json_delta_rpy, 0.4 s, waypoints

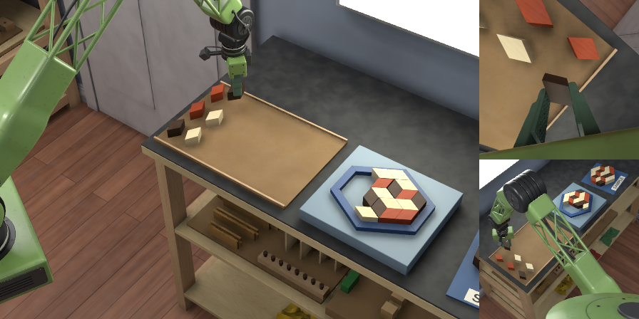R 841 277 70, 0 0 -100, 28 96 0, 31. Base. Camera 121 -1264 1485, 30 64 -70, 89 -46 -4

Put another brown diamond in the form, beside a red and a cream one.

{"arm": {"position": {"x": 23.6, "y": -83.7, "z": 33.8}, "rotation": {"roll": 0.2, "pitch": 0.2, "yaw": 7.9}, "grip": 0.21}, "base": {"forward": -0.2, "left": 0.4, "turn_left": 0.0}}
